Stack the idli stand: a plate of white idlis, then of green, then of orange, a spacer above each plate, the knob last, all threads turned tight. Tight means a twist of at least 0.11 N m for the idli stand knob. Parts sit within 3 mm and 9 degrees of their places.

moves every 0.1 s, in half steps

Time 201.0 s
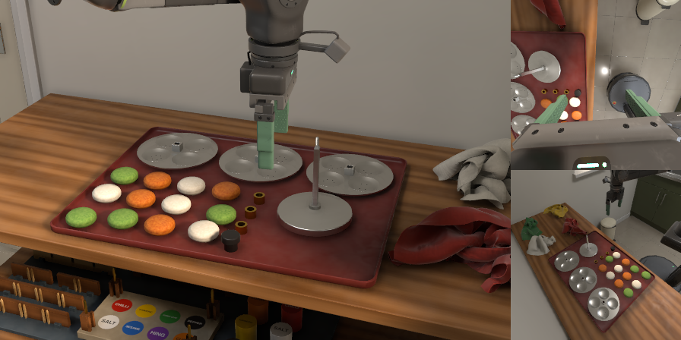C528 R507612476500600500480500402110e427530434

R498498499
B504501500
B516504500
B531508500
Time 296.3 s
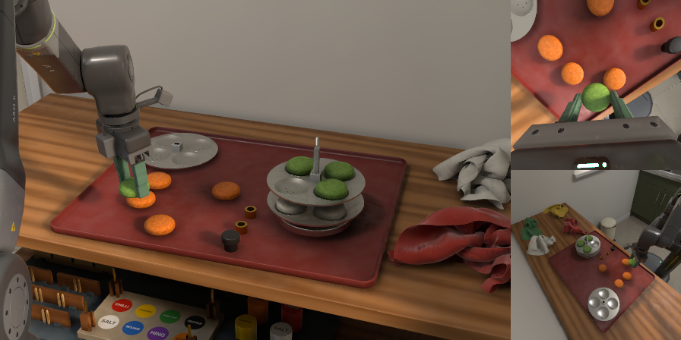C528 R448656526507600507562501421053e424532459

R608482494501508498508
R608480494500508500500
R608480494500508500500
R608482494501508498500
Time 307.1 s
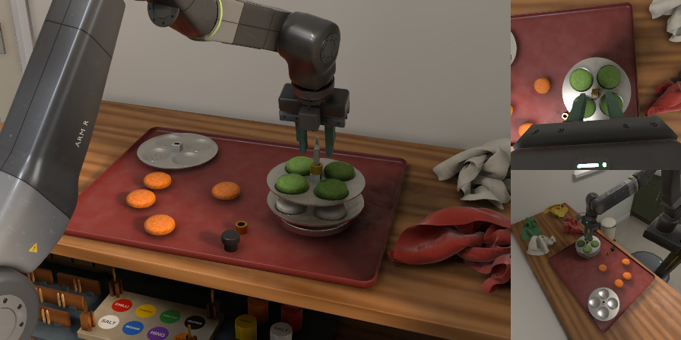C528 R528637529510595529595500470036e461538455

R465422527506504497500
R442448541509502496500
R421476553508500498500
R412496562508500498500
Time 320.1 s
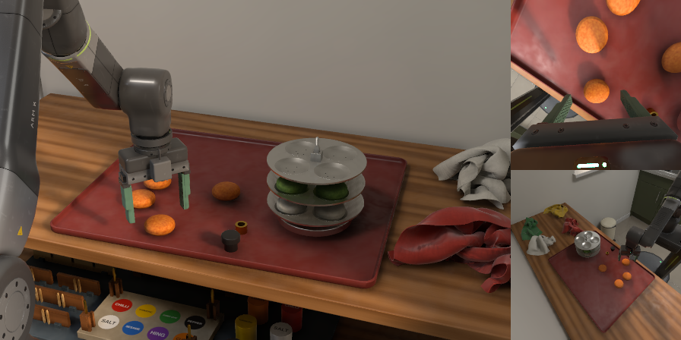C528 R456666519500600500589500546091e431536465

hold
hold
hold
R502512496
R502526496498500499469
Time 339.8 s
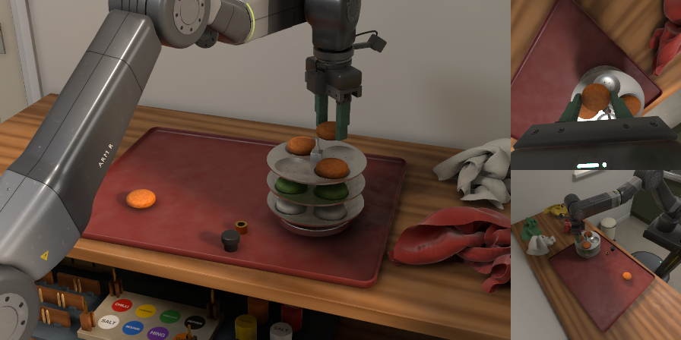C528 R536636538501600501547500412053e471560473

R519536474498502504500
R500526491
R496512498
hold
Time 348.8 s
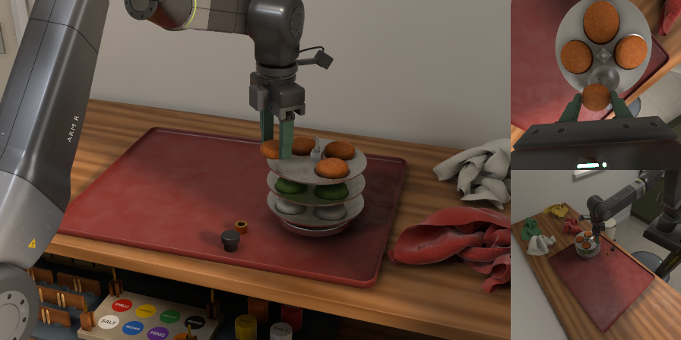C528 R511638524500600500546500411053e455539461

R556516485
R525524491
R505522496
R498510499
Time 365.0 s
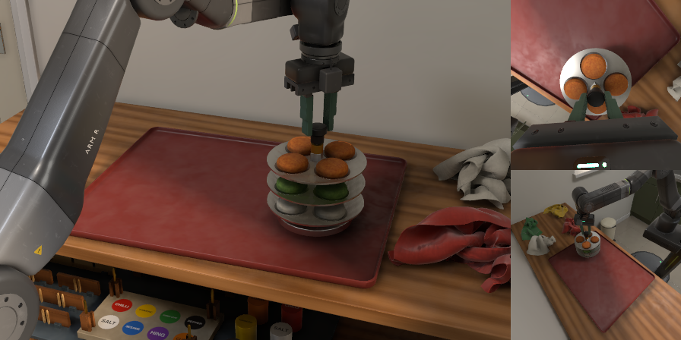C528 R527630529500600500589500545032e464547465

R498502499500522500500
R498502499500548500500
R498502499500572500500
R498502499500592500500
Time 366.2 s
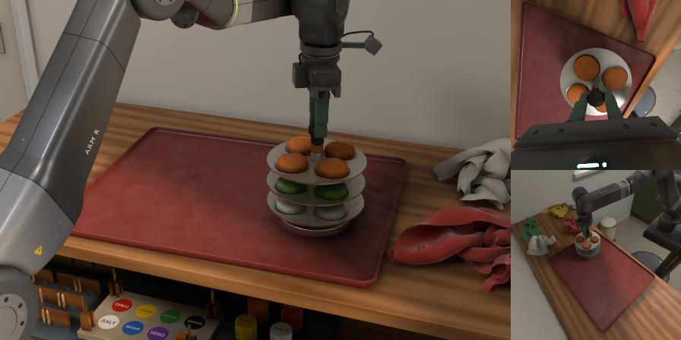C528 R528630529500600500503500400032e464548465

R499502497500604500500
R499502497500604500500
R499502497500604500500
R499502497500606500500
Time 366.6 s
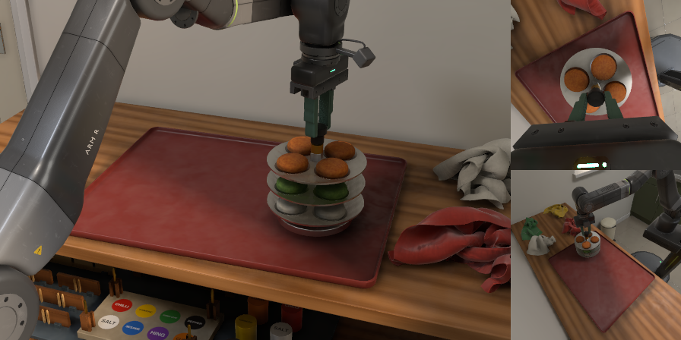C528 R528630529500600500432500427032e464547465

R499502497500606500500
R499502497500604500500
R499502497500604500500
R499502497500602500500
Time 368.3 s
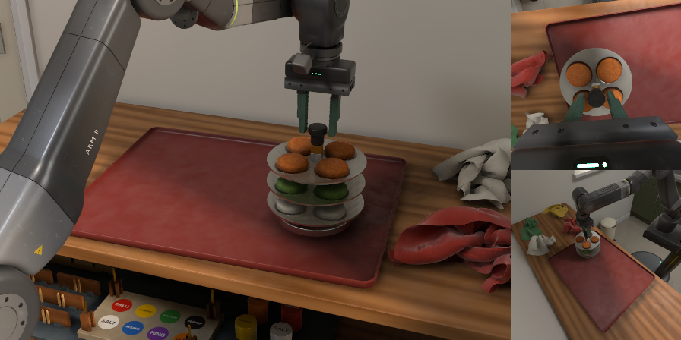C528 R527631529500600500406500533042e464547465

R499498497500452500500
R499500497500426500500
R498498499501404498500
R498498499501394498500
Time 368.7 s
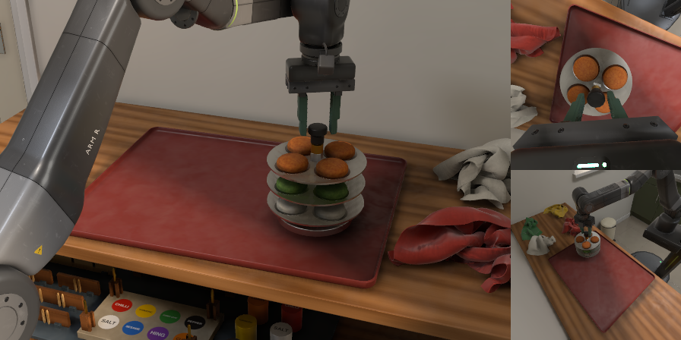C528 R528631529500600500402500480042e464547465

R499498497500394500500
R501498498500394500500
R500498500500392500500
R498498499500392500500
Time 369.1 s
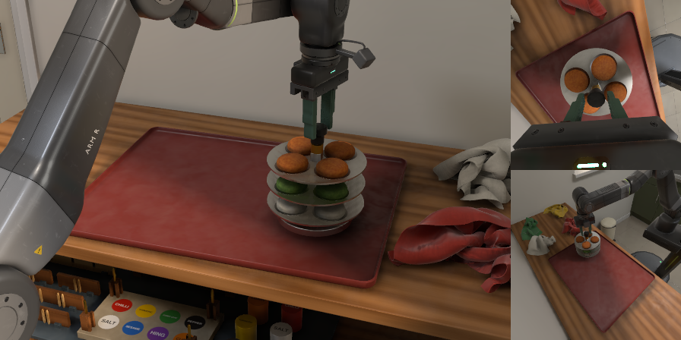C528 R528631529500600500448500415042e464547465

R498498499500392500500
R498498499500392500500
R498498499500394500500
R498498499500394500500
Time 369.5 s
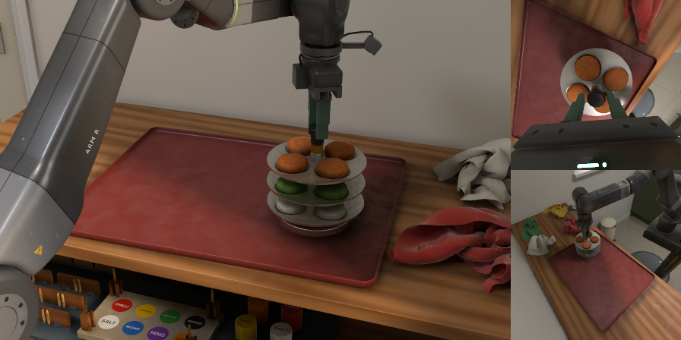C528 R528631529500600500527500404042e464547465

R498498499500392500500
R498498499500392500500
R498498499500394500500
R496498498500394500500
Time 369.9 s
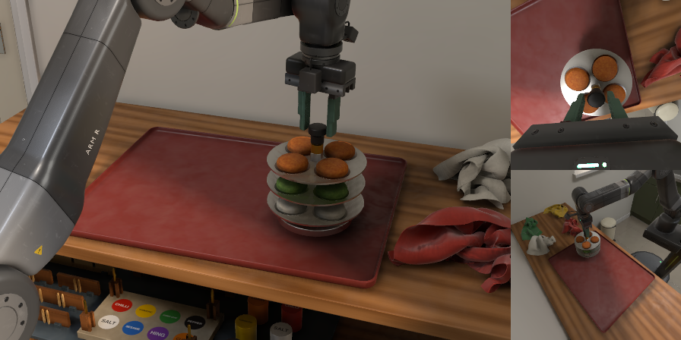C528 R528630529500600500589501454042e465548465

R497498496500392500500
R499498497501392498500
R499498497501392498500
R496498498500392500500
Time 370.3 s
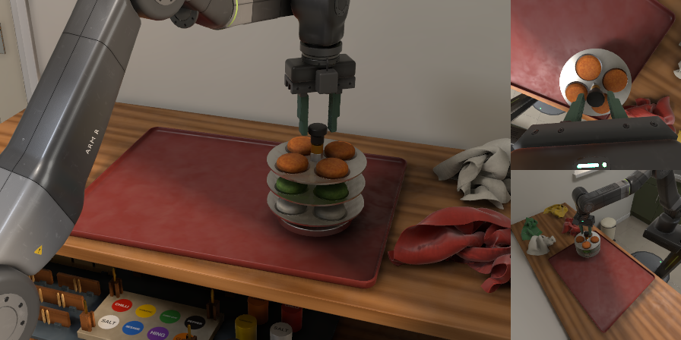C528 R528630529500600500594500534042e464547465

R496498498500394500500
R499500497500394500500
R499498497500392500500
R499498497501392498500
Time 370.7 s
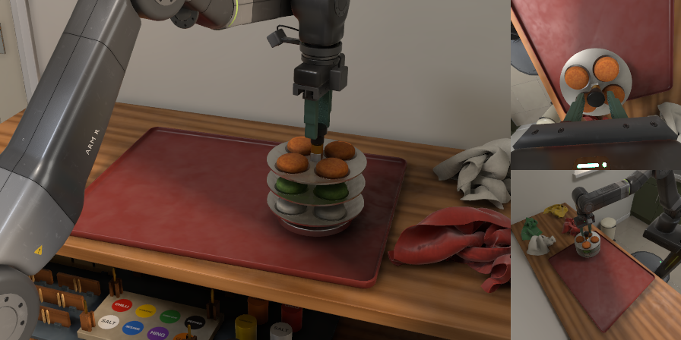C528 R527630529499600500539500592042e464548465

R499498497501392498500
R499498497500394500500
R498498499500398500500
R498498499500416500500
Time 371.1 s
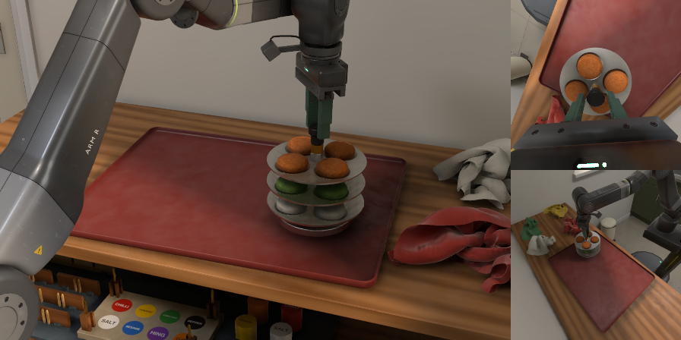C528 R528630529500600500461500592042e464547465

R499498497500438500460
R499498497500466500460
R499498497500490500460
hold
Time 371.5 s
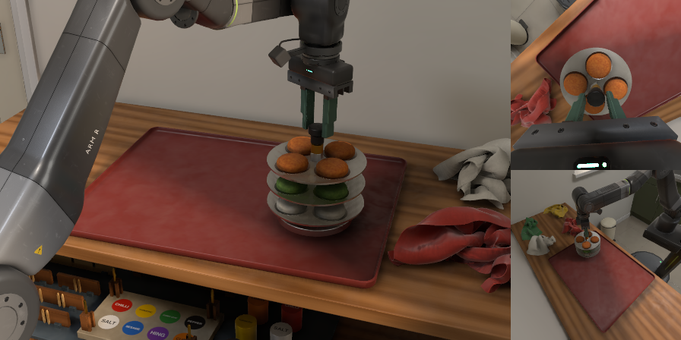C528 R527630529500600500435500576032e464547465

R498498499501502498467
hold
R498498499500504500500
R498498499500522500500
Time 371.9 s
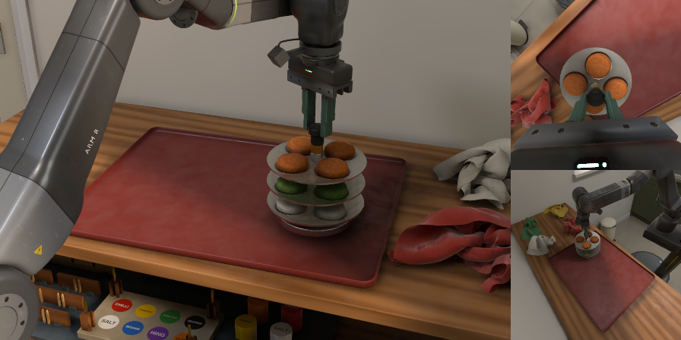C528 R527630529500600500437500578032e464547465

R498498499500546500500
R498498499500576500500
R498498499500598500500
R498498499500604500500
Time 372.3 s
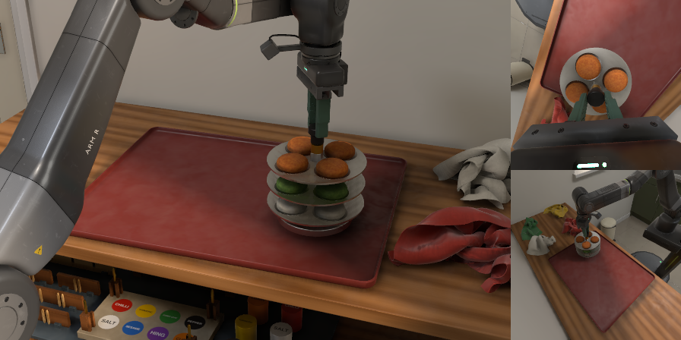C528 R527630529500600500486500599032e464547465

R499498497500606500500
R498498499500608500500
R498498499500608500500
R498498499500608500500
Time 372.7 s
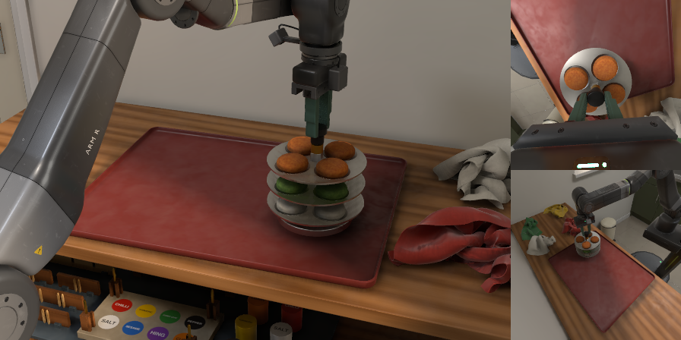C528 R528630529500600500562500578032e464547465

R498498499500608500500
R498498499500608500500
R498498499500608500500
R498498499500608500500
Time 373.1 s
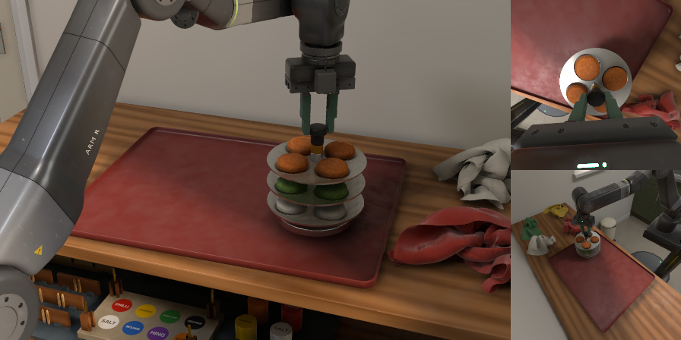C528 R528630529500600500600500507032e464548465

R498498499500606500500
R498498499500606500500
R498498499500608500500
R498498499501608498500
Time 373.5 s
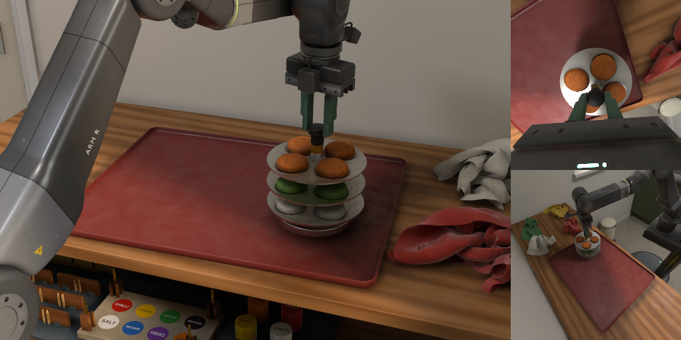C528 R528630529500600500573500432032e464548465

R498498499501608498500
R498498499500608500500
R498498499500608500500
R498498499500608500500
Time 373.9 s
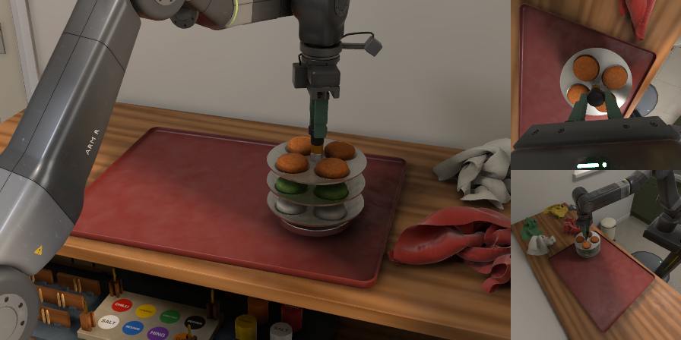C528 R528630529500600500499500400032e464547465

R498498499500608500500
R498498499500606500500
R498498499500606500500
R498498499500608500500
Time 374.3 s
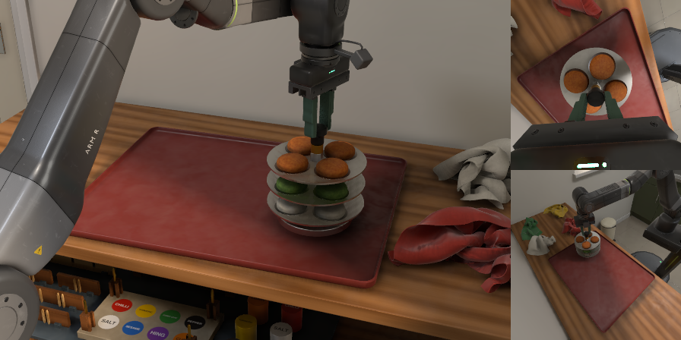C528 R528630529500600500426500432032e464547465

R498498499500608500500
R498498499500608500500
R498498499500604500500
R498498499500584500500
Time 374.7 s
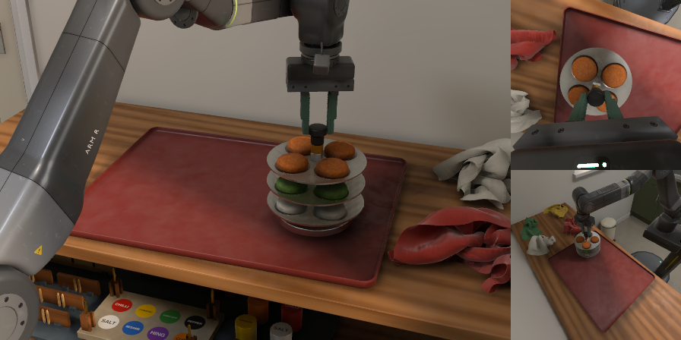C528 R528631529500600500400500507032e464547465

R498498499500560500500
R498498499500532500500
R498498499500510500500
hold
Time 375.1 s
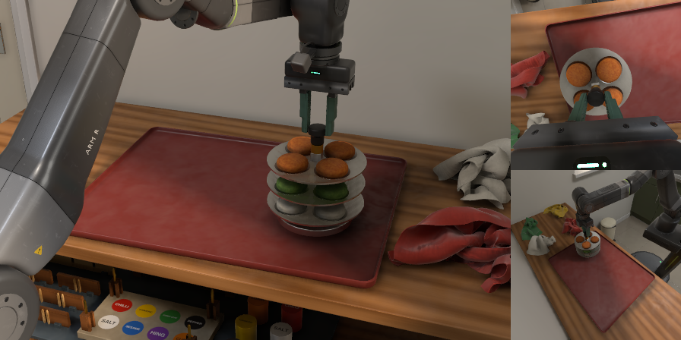C528 R528631529500600500406500535032e464548465

hold
R498498499500500500510
hold
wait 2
R497498496501488498500
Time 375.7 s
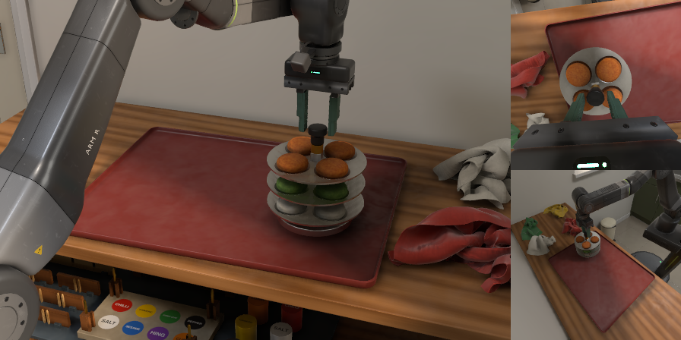C528 R527630529500600500406500535042e464548465

R499498497501466498500
R499498497500438500500
R499500497500412500500
R499500497500398500500
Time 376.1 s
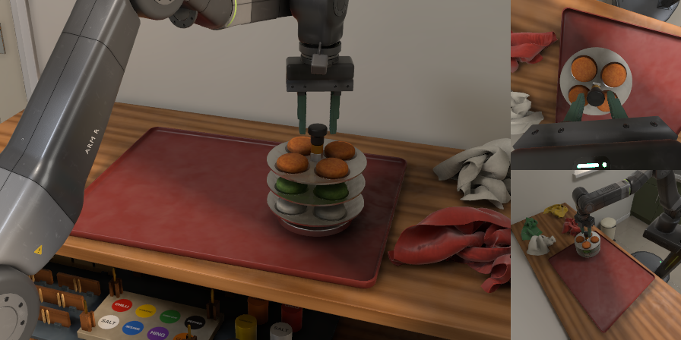C528 R527631529501600500400501491042e464547465

R498498499500394500500
R498498499500394500500
R499498497500392500500
R499498497500392500500
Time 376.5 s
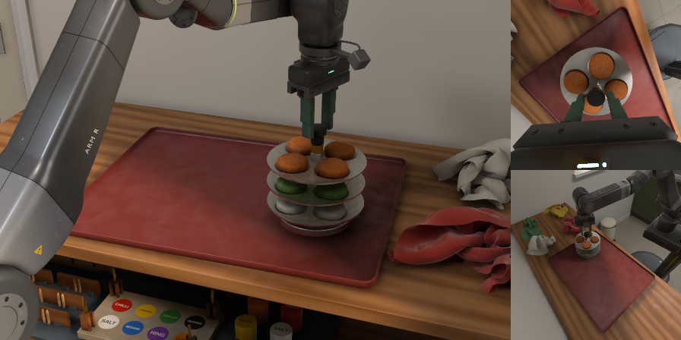C528 R528631529501600500438501421042e464547465

R498498499500394500500
R498498499500394500500
R496498498500392500500
R497498496500392500500
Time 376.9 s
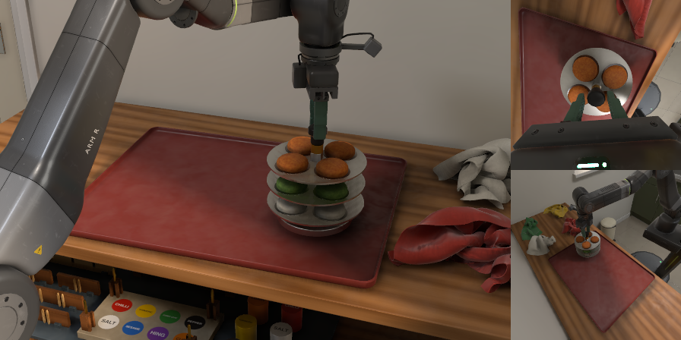C528 R527631529500600501515501401042e464547465

R499498497500392500500
R499498497498392499500
R498498499498394499500
R498498499500394500500
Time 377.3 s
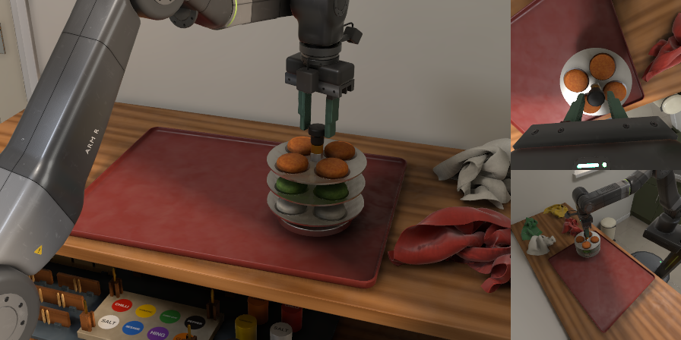C528 R527630529500600500583500444042e464547465

R499500497500392500500
R499500497500392500500
R498498499500392500500
R498498499500394500500
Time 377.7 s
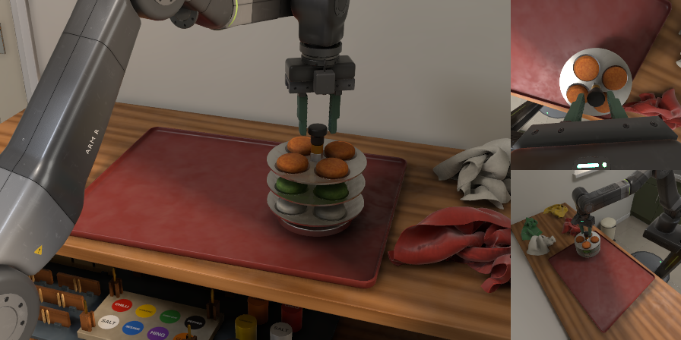C528 R527631529500600500597500523042e464547465

R498498499500394500500
R499498497500392500500
R499498497500392500500
R499498497500394500500
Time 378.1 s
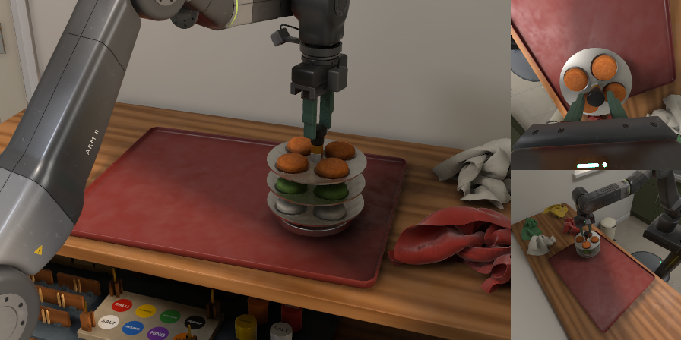C528 R528631529500600500549500587042e464548465

R498498499500394500500
R498498499500392500500
R498498499501392498500
R499498497501404498500
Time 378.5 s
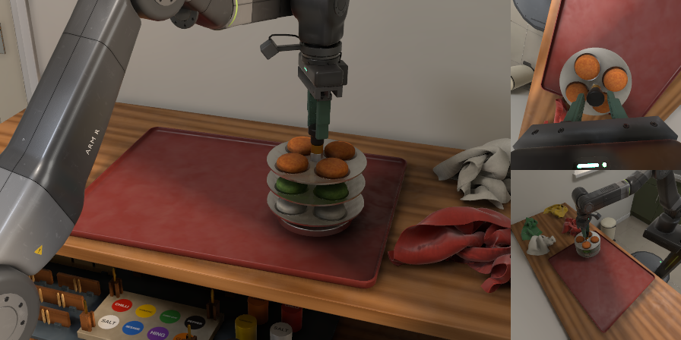C528 R528631529500600500470500595042e464547465

R497498496500426500500
R497500496500454500460
R498498499500482500460
R498498499500496500460
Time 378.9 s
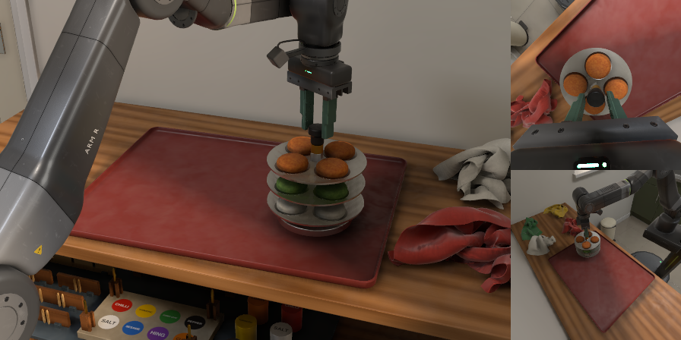C528 R527631529501600500437501578033e464547465

R498498499502500501467
hold
hold
R498498499500512500500
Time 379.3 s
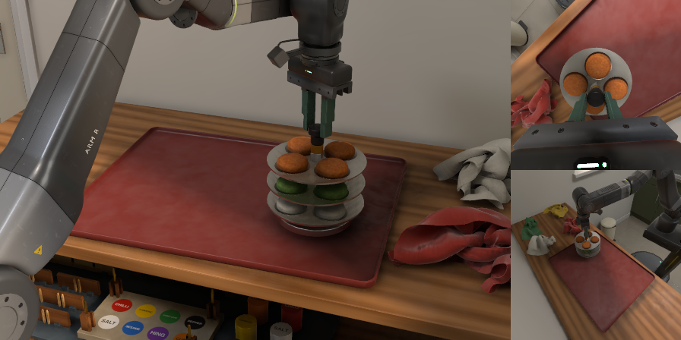C528 R527631529500600500438500578032e464547465

R498498499500534500500
R498498499500562500500
R498498499500588500500
R498498499500602500500
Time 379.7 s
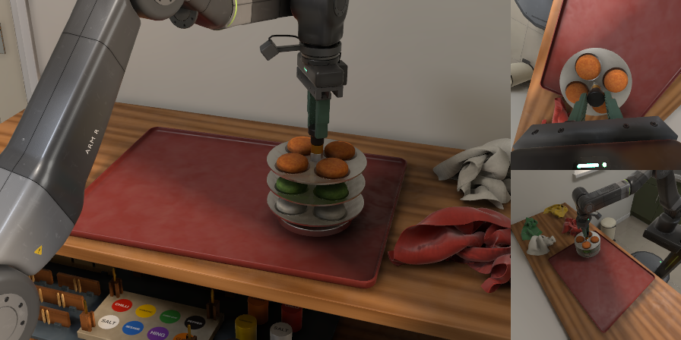C528 R527631529500600500487500599032e464547465

R499498497500606500500
R499498497500606500500
R499498497500608500500
R499498497500608500500
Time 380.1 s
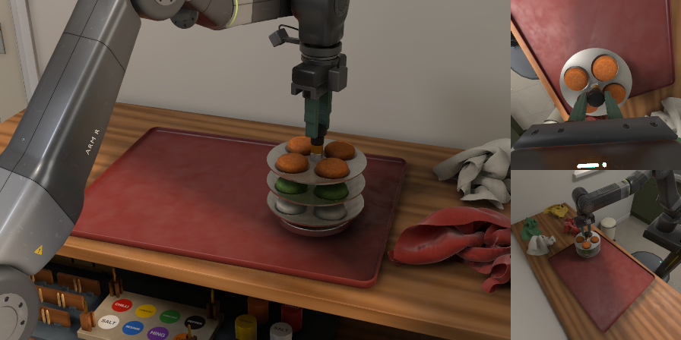C528 R527631529500600500563500577032e464548465

R499498497500606500500
R499498497500606500500
R499498497500608500500
R497498496500608500500
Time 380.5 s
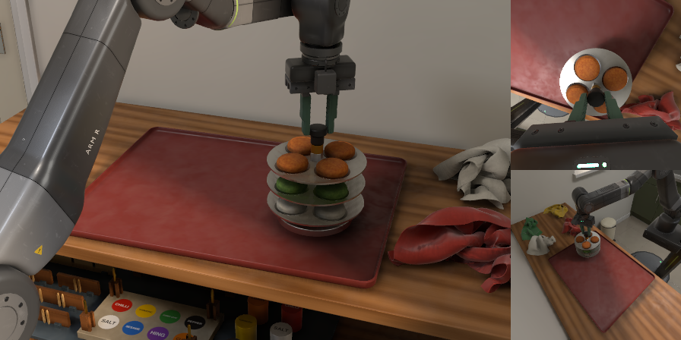C528 R528631529500600500600500507032e465548465

R497498496500608500500
R497498496500608500500
R497498496500606500500
R496498498500606500500
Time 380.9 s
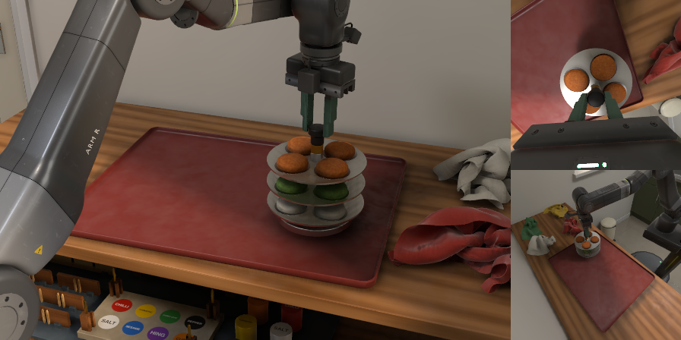C528 R528631529500600501573500432032e464547465

R496498498500608500500
R496498498500608500500
R496498498500606500500
R496498498500606500500
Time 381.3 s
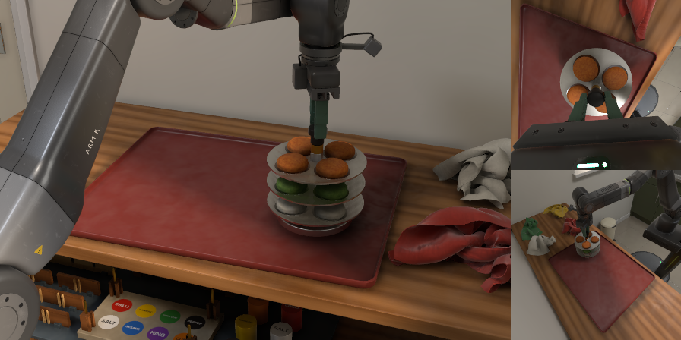C528 R528631529500600500499500400032e464547465

R496498498500608500500
R496498498500608500500
R496498498500606500500
R496498498500606500500
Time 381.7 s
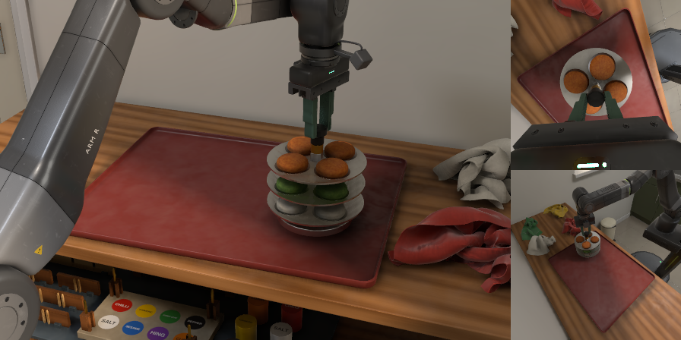C528 R528631529501600500427500432032e464547465

R498498499502608501500
R498498499502608501500
R498498499500608500500
R498498499500594500500
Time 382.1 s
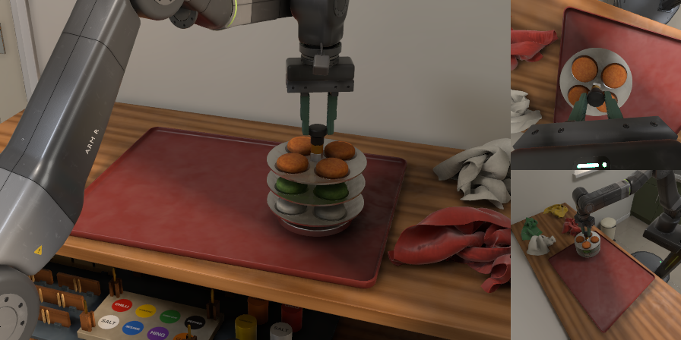C528 R528631529500600500400500507032e464547465

R498498499500572500500
R498498499500546500500
R498498499500520500500
hold
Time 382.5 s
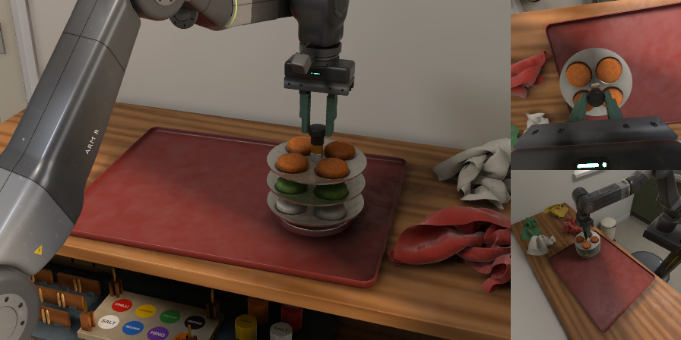C528 R527631529500600500406500535032e464547465

hold
R498498499502500501510
hold
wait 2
R498498499500500500500
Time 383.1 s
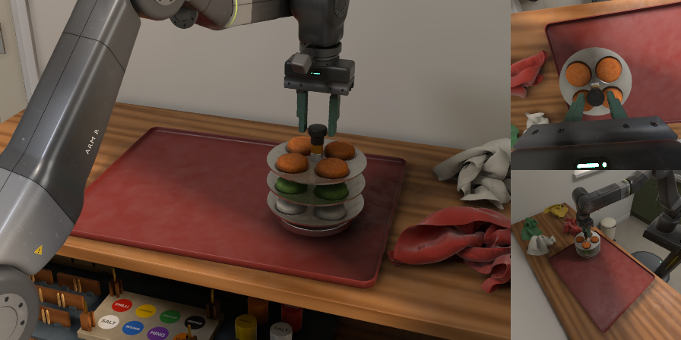C528 R527631529500600500406500535042e464547465

hold
R499498497500496500500
R499498497500476500500
R499498497500454500500
R498500499500426500500
